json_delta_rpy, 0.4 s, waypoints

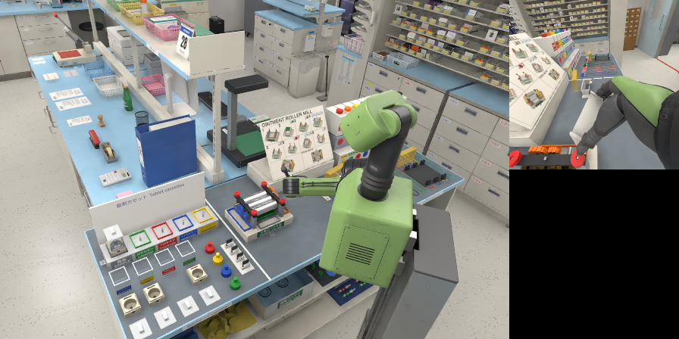R 297 -552 204, 36 -51 -78, -80 -60 2, 96, tips 15 -11 123, 21 101 125, 4 101 125, -12 93 122. Base. Camera 117 713 1209, 24 -78 -58, -94 -33 5

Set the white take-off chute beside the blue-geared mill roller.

{"arm": {"rotation": {"roll": -0.7, "pitch": 0.6, "yaw": -0.2}, "grip": 0.85, "thumb": {"thumb_x": 0.9, "thumb_y": 24.3, "thumb_z": 4.5}, "index": {"index_x": -0.8, "index_y": -14.7, "index_z": 2.4}, "middle": {"middle_x": 0.1, "middle_y": -11.2, "middle_z": -0.1}, "ring": {"ring_x": 0.0, "ring_y": -0.2, "ring_z": 0.0}}, "base": {"forward": -11.0, "left": -0.2, "turn_left": 2.6}}
